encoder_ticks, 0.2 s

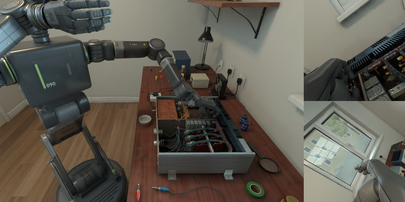R joints 99 23 -54 126 -146 77 -21, 387 75 664, 30 95 9, 96 -30 -2, 96, tips 15 -12 123, 21 106 124, 4 106 125, -13 107 122, -28 104 102. L joints 87 64 -115 83 27 -50 104, 565 529 124, 26 14 -96, -68 -67 -28, 13, tips 18 -28 106, 18 -67 108, 6 -44 65, -10 -41 58, -22 -41 52. Torso joints 341. Camera 842 -183 684, -60 59 -54, 71 71 -1
3172,2307,1430,3482,385,2925,1808,96,15,-12,123,21,106,124,4,106,125,-13,107,122,-28,104,102,3041,2774,737,2992,2358,1484,3232,13,18,-28,106,18,-67,108,6,-44,65,-10,-41,58,-22,-41,52,341

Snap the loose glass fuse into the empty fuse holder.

3172,2307,1430,3482,385,2925,1808,96,15,-12,123,21,106,124,4,106,125,-13,107,122,-28,104,102,3047,2777,738,2996,2362,1480,3225,14,18,-27,107,18,-67,108,6,-44,65,-10,-42,59,-21,-40,53,341
